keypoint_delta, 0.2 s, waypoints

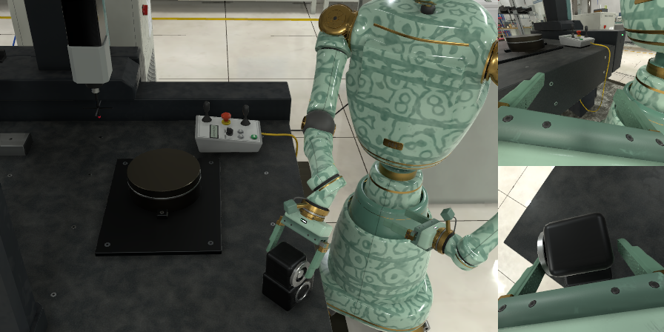R 125 976 968, -38 83 -40, -73 -1 68, 110. L 448 1031 1194, -70 7 71, 70 27 66, 110. Camera 1093, 2 58 81, 100 -3 0

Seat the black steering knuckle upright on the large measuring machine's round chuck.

R493517495497498498498498499 L500501501
